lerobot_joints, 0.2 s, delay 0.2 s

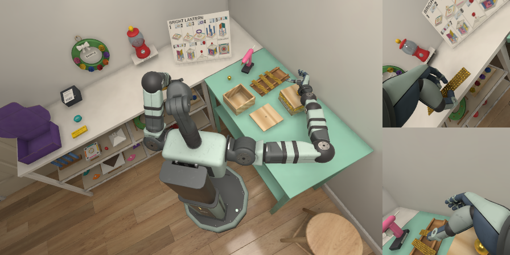R joints 151 86 20 101 6 3 -9, 585 -415 175, 64 69 -34, 74 -68 0, 76, tips 13 -5 104, 18 83 105, 3 84 105, -10 84 102. L joints 158 -8 -11 123 6 -2 27, 490 292 141, 1 1 -100, -85 -53 -2, 11, tips 14 -22 91, 15 -55 92, 5 -37 57, -8 -32 50. Torso joints 657. Base. Camera -282 -243 1173, 42 28 -86, 23 -95 -20
{"right_j1.pos": 150.6, "right_j2.pos": 85.9, "right_j3.pos": 20.0, "right_j4.pos": 100.7, "right_j5.pos": 5.8, "right_j6.pos": 3.2, "right_j7.pos": -9.4, "right_grip.pos": 94, "right_thumb_x.pos": 12.6, "right_thumb_y.pos": -4.7, "right_thumb_z.pos": 104.5, "right_index_x.pos": 17.7, "right_index_y.pos": 83.3, "right_index_z.pos": 105.4, "right_middle_x.pos": 3.4, "right_middle_y.pos": 83.7, "right_middle_z.pos": 105.2, "right_ring_x.pos": -10.4, "right_ring_y.pos": 84.4, "right_ring_z.pos": 102.2, "left_j1.pos": 157.9, "left_j2.pos": -8.3, "left_j3.pos": -10.7, "left_j4.pos": 123.2, "left_j5.pos": 5.8, "left_j6.pos": -2.0, "left_j7.pos": 26.8, "left_grip.pos": 14, "left_thumb_x.pos": 14.0, "left_thumb_y.pos": -22.0, "left_thumb_z.pos": 90.9, "left_index_x.pos": 14.8, "left_index_y.pos": -54.9, "left_index_z.pos": 91.9, "left_middle_x.pos": 5.3, "left_middle_y.pos": -36.8, "left_middle_z.pos": 57.2, "left_ring_x.pos": -8.2, "left_ring_y.pos": -31.7, "left_ring_z.pos": 49.9, "t1.pos": 657.0, "forward.pos": 0.0, "left.pos": 0.0, "turn_left.pos": 0.0}

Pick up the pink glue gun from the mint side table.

{"right_j1.pos": 150.7, "right_j2.pos": 86.0, "right_j3.pos": 20.0, "right_j4.pos": 100.7, "right_j5.pos": 5.9, "right_j6.pos": 3.2, "right_j7.pos": -9.4, "right_grip.pos": 94, "right_thumb_x.pos": 12.8, "right_thumb_y.pos": -5.0, "right_thumb_z.pos": 104.4, "right_index_x.pos": 17.7, "right_index_y.pos": 82.7, "right_index_z.pos": 106.2, "right_middle_x.pos": 3.3, "right_middle_y.pos": 83.5, "right_middle_z.pos": 105.2, "right_ring_x.pos": -10.5, "right_ring_y.pos": 84.9, "right_ring_z.pos": 102.2, "left_j1.pos": 157.9, "left_j2.pos": -8.4, "left_j3.pos": -10.7, "left_j4.pos": 123.2, "left_j5.pos": 5.8, "left_j6.pos": -2.0, "left_j7.pos": 26.9, "left_grip.pos": 0, "left_thumb_x.pos": 14.1, "left_thumb_y.pos": -25.4, "left_thumb_z.pos": 89.4, "left_index_x.pos": 15.5, "left_index_y.pos": -50.3, "left_index_z.pos": 90.1, "left_middle_x.pos": 5.3, "left_middle_y.pos": -36.8, "left_middle_z.pos": 57.1, "left_ring_x.pos": -8.2, "left_ring_y.pos": -31.9, "left_ring_z.pos": 50.2, "t1.pos": 657.0, "forward.pos": -3.1, "left.pos": -10.1, "turn_left.pos": 11.1}
